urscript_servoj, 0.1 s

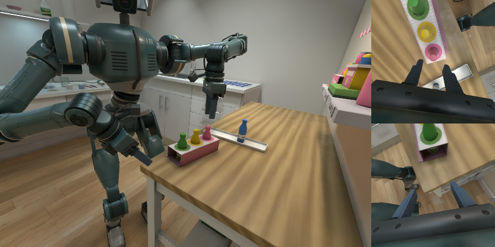R joints 25 42 -35 117 -103 80 -44, 376 -99 62, -1 62 -78, 100 3 1, 74. L joints 109 49 -110 121 -82 79 -49, 384 179 158, 2 0 -100, -88 48 -2, 44. Torso joints 358. Base. Camera 795 -276 351, -72 59 -37, 61 79 7
servoj([0.4443, 0.7256, -0.6159, 2.0442, -1.7913, 1.3961, -0.7598]) # right
rq_move(83) # right
servoj([1.9109, 0.8505, -1.9181, 2.1153, -1.4389, 1.3739, -0.8585]) # left
rq_move(153) # left
set_torso([0.358])
set_base([0.000, 0.000, 0.0000])

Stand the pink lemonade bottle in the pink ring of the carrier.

servoj([1.9552, 0.8476, -1.9154, 2.1086, -1.3884, 1.3958, -0.8710]) # left
set_base([0.000, 0.000, -0.0001])
